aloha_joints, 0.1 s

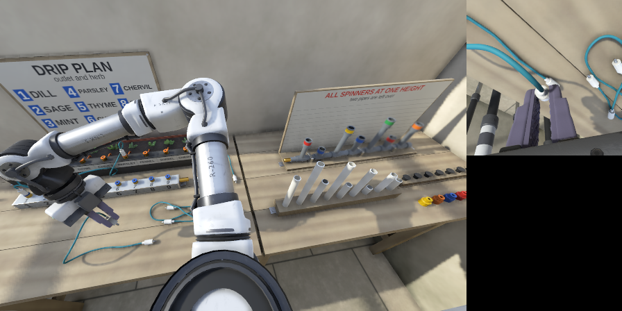R joints 6 110 -94 112 -60 93 -136, 497 289 113, -17 -27 -95, 85 -53 0, 12. Torso joints 582. Base. Head -9 46. Camera 250 -12 574, 68 -11 -72, -15 -99 0
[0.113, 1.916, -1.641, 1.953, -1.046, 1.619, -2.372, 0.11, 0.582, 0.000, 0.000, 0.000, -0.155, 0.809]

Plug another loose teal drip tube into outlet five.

[0.186, 1.896, -1.594, 1.973, -1.245, 1.456, -2.168, 0.00, 0.583, 0.000, 0.000, 0.000, -0.155, 0.809]
